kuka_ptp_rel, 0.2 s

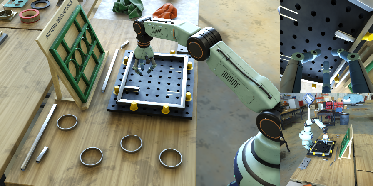R joints 40 55 46 6 72 -32, 507 -435 120, 0 0 -100, 99 -16 0, 34, tips 0 -25 146, 21 12 146, -21 12 146. Torso joints 271. Base. Camera 331 823 1098, 12 -74 -67, -99 -15 -1

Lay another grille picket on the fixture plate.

PTP_REL {A1 0.09, A2 0.19, A3 -0.31, A4 0.06, A5 0.15, A6 -0.10}
GRIP(33.8)
SET_base({forward -13.2, left 32.3, turn_left 0.02})
